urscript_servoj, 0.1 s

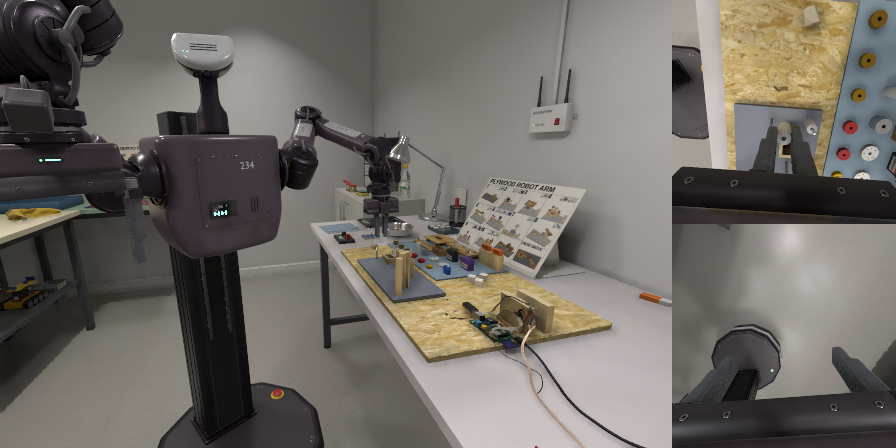R joints -12 139 27 106 -80 48 128, 425 -323 298, 0 0 -100, 0 -100 0, 110. L joints 54 144 -72 132 -66 18 56, 144 510 113, 0 1 -100, 50 86 1, 15. Torso joints 591. Base. Camera 847 -339 410, -72 66 -23, 68 73 -3
servoj([-0.2164, 2.4316, 0.4654, 1.8495, -1.4018, 0.8311, 2.2312]) # right
rq_move(0) # right
servoj([0.9346, 2.5219, -1.2491, 2.3060, -1.1591, 0.3089, 0.9795]) # left
rq_move(220) # left
set_torso([0.591])
set_base([0.000, 0.000, 0.0000])

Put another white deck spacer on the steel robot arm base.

servoj([-0.2190, 2.4293, 0.4655, 1.8515, -1.3983, 0.8273, 2.2348]) # right
servoj([0.9827, 2.5173, -1.2634, 2.3741, -1.1840, 0.2744, 1.0287]) # left
rq_move(255) # left
set_torso([0.592])
set_base([0.000, 0.000, -0.0001])
